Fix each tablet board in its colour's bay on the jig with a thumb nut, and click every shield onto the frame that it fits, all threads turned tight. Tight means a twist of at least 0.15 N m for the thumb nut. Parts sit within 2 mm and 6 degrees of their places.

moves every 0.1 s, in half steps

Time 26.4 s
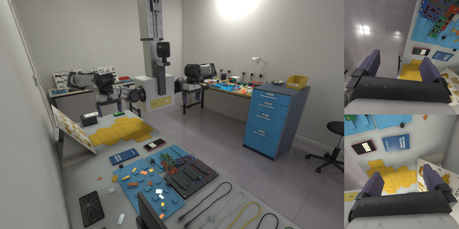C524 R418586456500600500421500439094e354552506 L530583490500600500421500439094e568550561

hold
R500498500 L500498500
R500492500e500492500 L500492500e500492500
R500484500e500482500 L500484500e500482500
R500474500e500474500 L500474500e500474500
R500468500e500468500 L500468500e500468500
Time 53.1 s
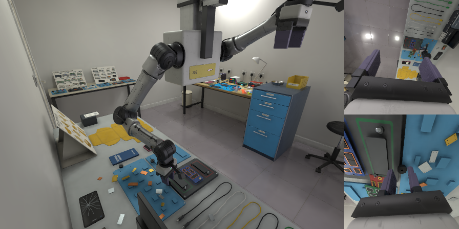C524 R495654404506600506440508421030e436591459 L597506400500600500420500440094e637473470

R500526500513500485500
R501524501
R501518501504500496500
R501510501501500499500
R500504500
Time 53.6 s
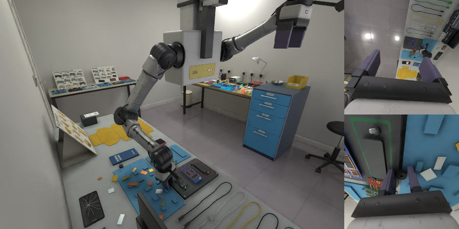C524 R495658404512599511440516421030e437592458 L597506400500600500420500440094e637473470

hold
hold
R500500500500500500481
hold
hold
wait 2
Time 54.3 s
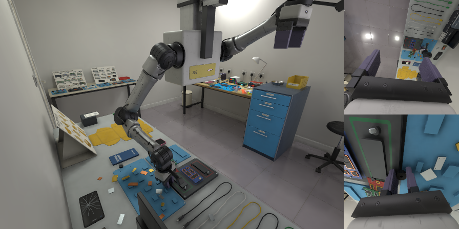C524 R495658404512599511440516421022e437592458 L597506400500600500420500440094e637473470

hold
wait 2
R500478500500498500500e497498503
R506454500499494501500
R525438503494484503500
R551440507493476504500
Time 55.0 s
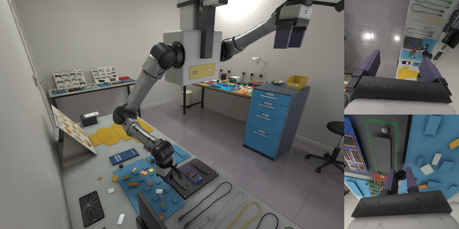C524 R497650404510599509445513418022e436590458 L597506400500600500420500440094e637473470

R585460513493470504500
R610484516491466505500
R620498518490464504500
R616502516491466505500
R596506513491470505500
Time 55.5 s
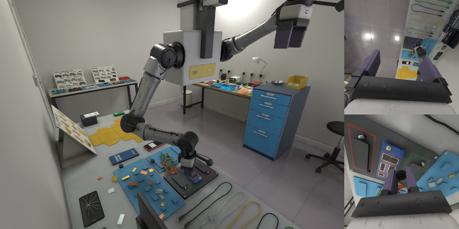C524 R523645408503600503471504404022e451598447 L597506400500600500420500440094e637473470

R575510511494474506500e563524481
R542522507497480503500
R517528503497486503500
R503520500
hold
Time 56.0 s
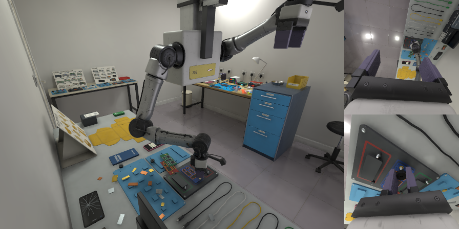C524 R534650409500600500486500401022e460601444 L597506400500600500420500440094e637473470

hold
hold
hold
hold
R500502500500498500500
R499508499
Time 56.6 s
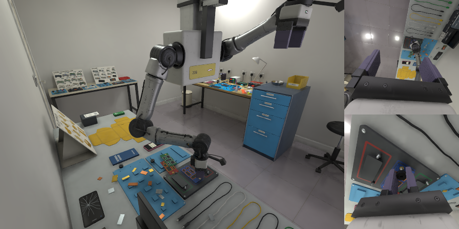C524 R534651409500600500487500401022e460601444 L597506400500600500420500440094e637473470

R499510499500498497500
R500510500
R500510500
R501512501
R500500500
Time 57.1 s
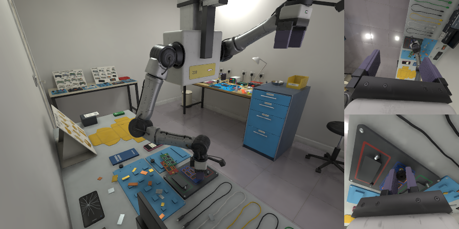C524 R534652409501600500487500401022e459601444 L597506400500600500420500440094e637473470

hold
hold
hold
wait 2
R501500501500500503500
R501502501501500507500
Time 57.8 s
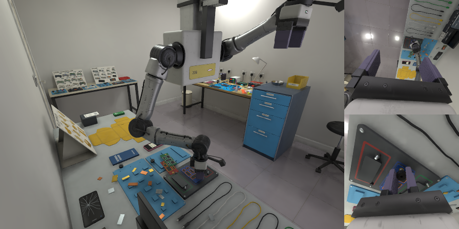C524 R534652409500600500487500401022e460601444 L597506400500600500420500440094e637473470

R501504501
R501508501
R499510501
hold
hold
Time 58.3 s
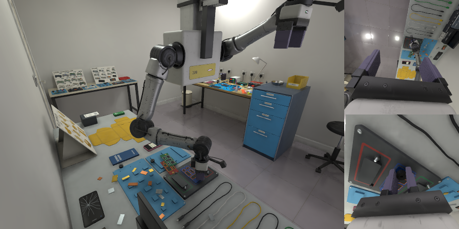C524 R534654409498600500487500401022e461601444 L598506400500600500420500440094e637473470

R499500501
hold
R499500501500524500500
R499500501500562500500
R500500503500592500500
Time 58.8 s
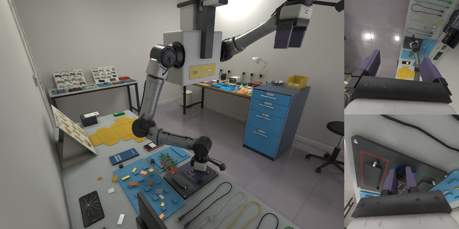C524 R534654409498600501460500408022e463603448 L598506400500600500420500440094e637473470

R500500503500602500500
R500500503500604500500
R500500503500604500500
R500500503500602500500
R500500503500602500500
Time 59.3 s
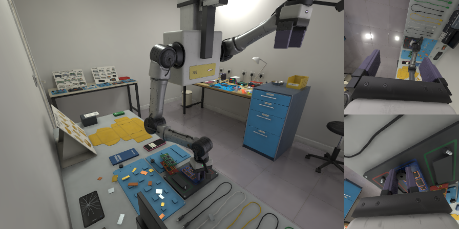C524 R534654409500600502403500477022e475608466 L598506400500600500420500440094e637473470

R501500501500604500500
R501500501500604500500
R501500501500604500500
R500500500500604500500
R500500500500604500500e563492537
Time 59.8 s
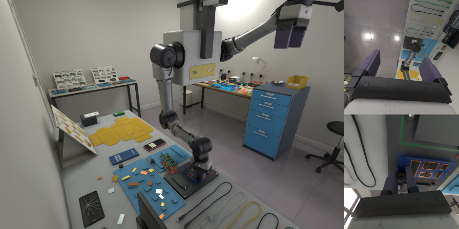C524 R534654409502600501423501564022e494608481 L598506400500600500420500440094e637473470

R500500500500604500500e534494520
R499500501500580500500e515498510
R499500501501540501500
R499500501501512501500
hold
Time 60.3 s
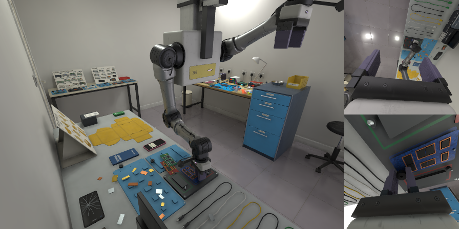C524 R535654409502600500461501592022e500607484 L598506400500600500420500440094e637473470

hold
R499500501500498500510
R499500501500498500504
hold
hold
R501500499501500501500
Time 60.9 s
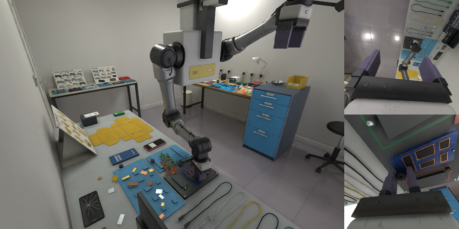C524 R534654410502600500460501592026e500607484 L597506400500600500420500440094e637473470

R502498493500500503500
R510498493499500504500e497502489
R523500503e489502486
R525500512e486502494
R515500516e487500507
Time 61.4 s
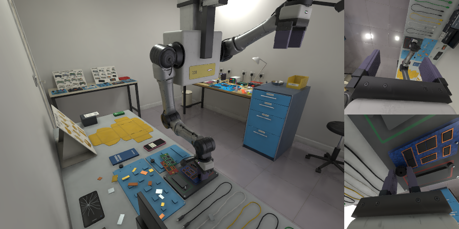C524 R538654411500600500460500592026e498608482 L597506400500600500420500440094e637473470

R486500508
R452500491
R448500481
R468500481
R509502492
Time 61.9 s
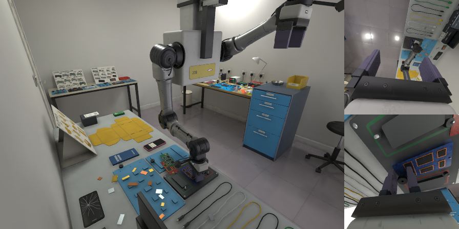C524 R531654408500600500460500592026e494608481 L597506400500600500420500440094e637473470

R545502509
R549500522
R528498523
R487500510
R452502491
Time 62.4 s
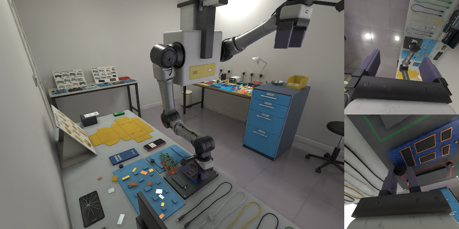C524 R536654411501600499460501592027e497607483 L598506400500600500420500440094e637473470

R447502479
R469502480
R509502492e503502486
R544500511e520500498
R549500522
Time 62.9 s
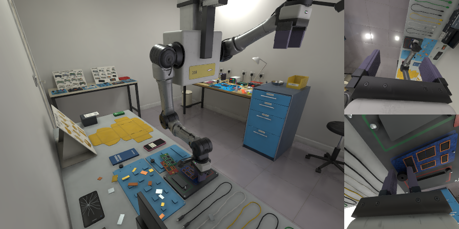C524 R535654409500600500460500592026e496608481 L597506400500600500420500440094e637473470

R529498522
R488500511
R452500491
R447502479
R469502480
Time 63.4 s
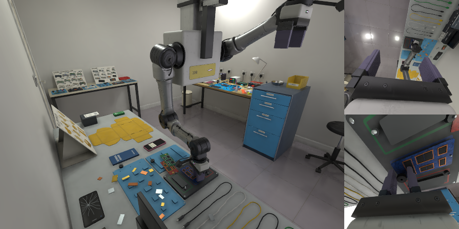C524 R531654408500600499460501592026e494608482 L597506400500600500420500440094e637473470

R507502493
R545500512
R550500524
R526498522
R486500508
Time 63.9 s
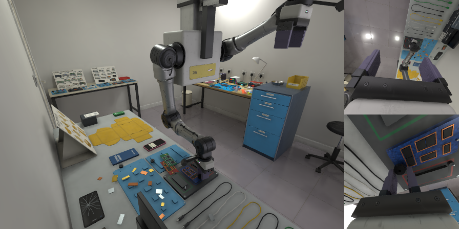C524 R538654411500600500460501592026e498607483 L598506400500600500420500440094e637473470

R452500491e466502496
R448502481
R469502480
R509502492
R544500511
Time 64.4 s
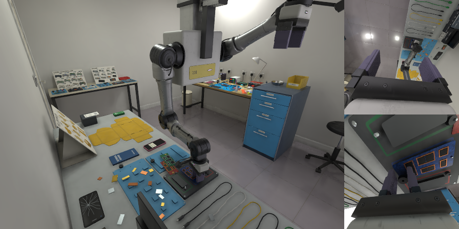C524 R532654408500600500460500592026e494608481 L597506400500600500420500440094e637473470

R549500522
R528500523
R487500510
R452500491
R447500479
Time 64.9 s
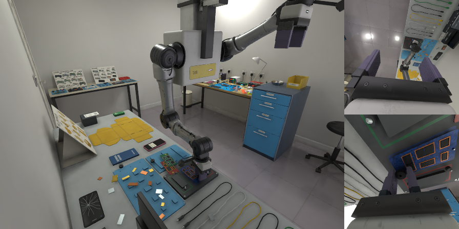C524 R533654409501600499460501591027e496608483 L598505400500600500420500440094e637473470

R469500480
R507502493
R544502511e521500496
R549500522
R526498522
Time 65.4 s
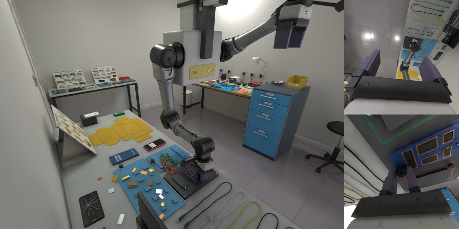C524 R538654411500600500460500592026e497608482 L598506400500600500420500440094e637473470

R487500510
R452502491
R448502481
R469502480
R507502493
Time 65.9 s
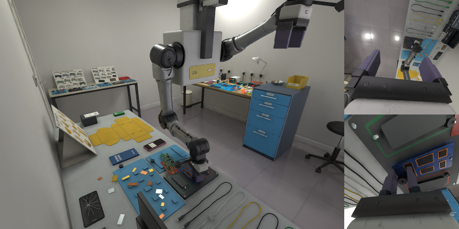C524 R531654407500600500460500592026e494608481 L597506400500600500420500440094e637473470

R544500511
R549498522
R526498522
R489500508
R452502491e466502496
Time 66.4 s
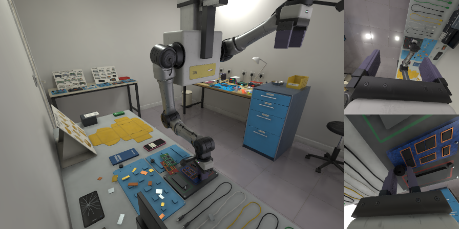C524 R536654411501600499460501592027e497607483 L598506400500600500420500440094e637473470

R448502481
R468502481
R507502493
R545500509
R549500522
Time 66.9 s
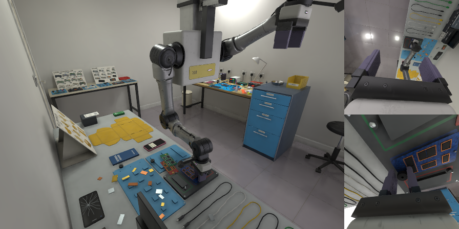C524 R535655409500600500460500592026e496608481 L597506400500600500420500440094e637473470

R526500522
R490500510
R452500491
R445500481
R465502478
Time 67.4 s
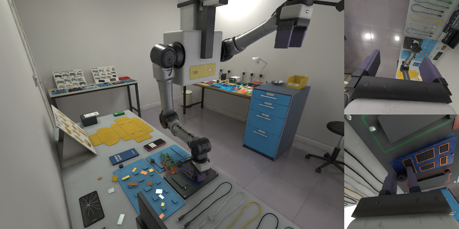C524 R532654408501600500460501592026e494608482 L598506400500600500420500440094e637473470

R493502487
R523500500
R528500509
R517500509
R504498507e494500506
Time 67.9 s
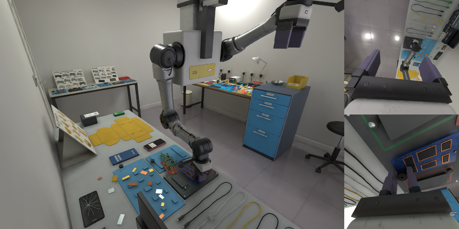C524 R534655409500600500460500592026e496608481 L597506400500600500420500440094e637473470

Re493500501
hold
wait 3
R500500500500500500503
hold
R500500500500494500500
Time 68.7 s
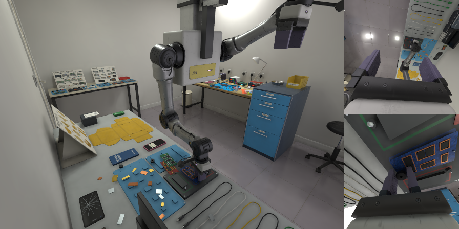C524 R534654409500600500460500592026e495608482 L597506400500600500420500440094e637473470

R500500500500456500500
R500500500500416500500
R499500499500394500500
R499500499500390500500e416498433
R500500500500390500500
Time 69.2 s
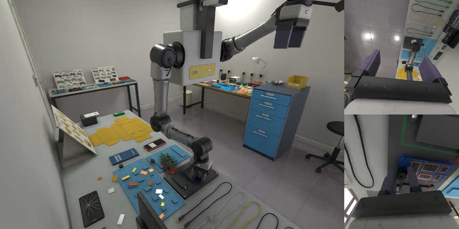C524 R534654410500600499410500544029e480608471 L597506400500600500420500440094e637473470

R499500499501390499500
R500500500501390499500
R500500500500398500500
R500500500500436500500
R500500500503476500500
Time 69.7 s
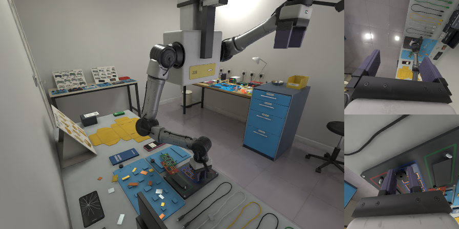C524 R534654409500600499408499460029e466605455 L597506400500600500420500440094e637473470

hold
R501500499500500500484
hold
R500500500
hold
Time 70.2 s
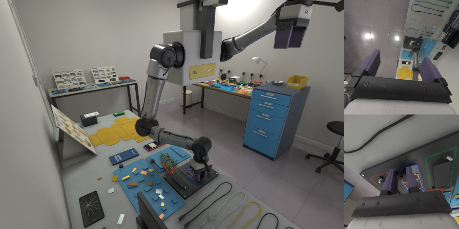C524 R534655409500600500409500458023e466605454 L598506400500600500420500440094e637473470

hold
hold
R499500501500504500500
R499500501500518500500
R500500500500532500500
R500500500500540500500
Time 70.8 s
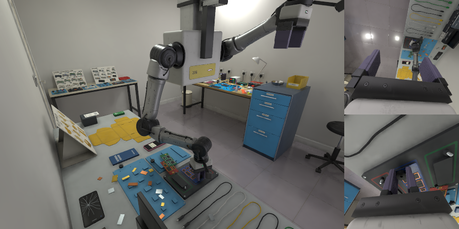C524 R534655410500600500405500469022e467605457 L597506400500600500420500440094e637473470

R499500499500542500500
R499500499500542500500
R499500499500542500500
R499500499500542500500
R499500499500542500500
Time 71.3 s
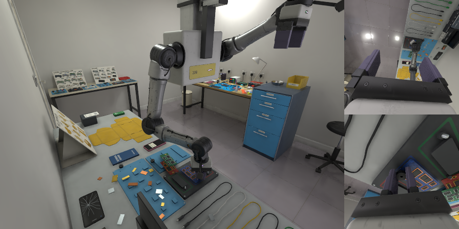C524 R534655410500600500400500505021e473607464 L598506400500600500420500440094e637473470

R499500499500544500500
R499500499499544501500
R497500500499544501500
R497500500500542500500
R497500500500544500500
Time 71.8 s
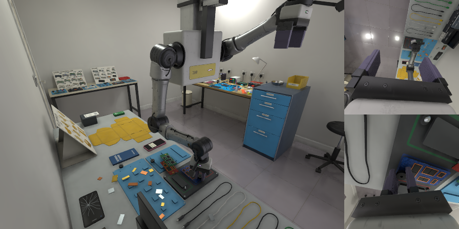C524 R534655409500600500409500541021e480608471 L598506400500600500420500440094e637473470

R497500500500544500500e526502522
R497500500500544500500
R497500500500544500500
R497500500499546501500
R499500501500544500500
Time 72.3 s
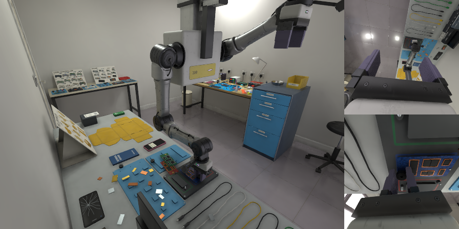C524 R534655409500600500430500572023e487609477 L598506400500600500420500440094e637473470

R499500501500544500500
R497500500500544500500
R496500499500544500500
R496500501501542501500e528496515
R499500501501542501500
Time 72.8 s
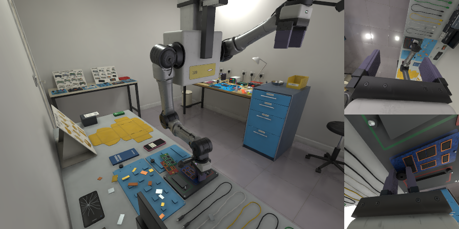C524 R534655409500600500462500593022e496608482 L598506400500600500420500440094e637473470

R500500503500538500500e517496509
R500500503500524500500
R500500503500510500500
hold
hold
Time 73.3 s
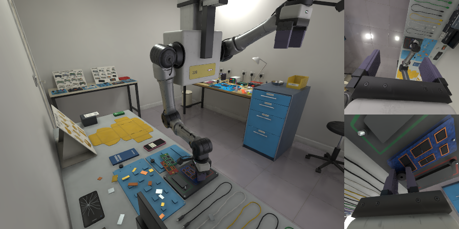C524 R534655409500600500479500598022e498607483 L597506400500600500420500440094e637473470

R500500503500516500500e507500504
R500500503500530500500e506500503
R500500503500538500500e500500500
R499500501500540500500e494500497
R499500501500538500500e494500497
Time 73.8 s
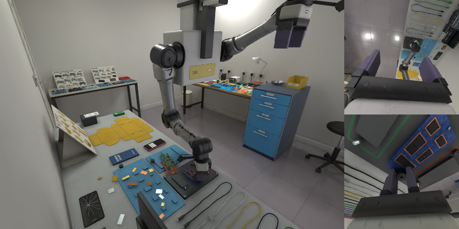C524 R534655409500600499502501600023e498607483 L597506400500600500420500440094e637473470

R500500503500536500500
R501500501500524500500
hold
R501500501
hold
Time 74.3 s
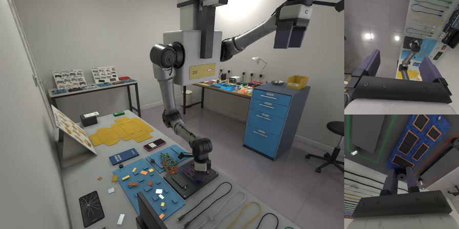C524 R534655409500600499518501598023e499607484 L597506400500600500420500440094e637473470

R501500501500500500510
R501500501500500500508
hold
hold
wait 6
R500498497
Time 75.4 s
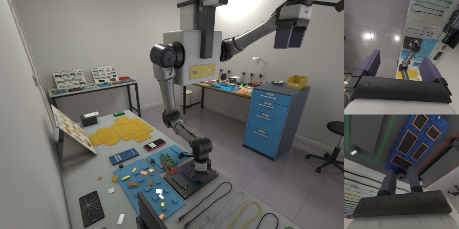C524 R534655409500600499518501598031e500607484 L597506400500600500420500440094e637473470

hold
hold
hold
R499482501500508500500e499500501
R493464507500516500531e491500505
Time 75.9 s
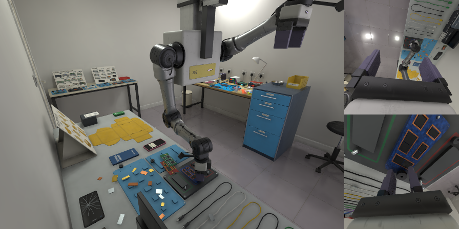C524 R534653409500600499520501598031e500607484 L597506400500600500420500440094e637473470

R471462528500526500500e468498528
R447476554499534501500e451490556
R428490575499540501500e438480577
R421498582499542501500e429472585
R418502582497542500500e426464588
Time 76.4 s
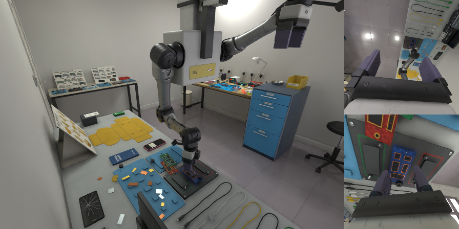C524 R520647423499600498549502587059e487603498 L597506400500600500420500440094e637473470

R418502582497540500500e422454583
R419502583500540500500e423446582
R419502580500540500500e428438578
R426502574497536500500e438436571
R435500565497532500500e455438566
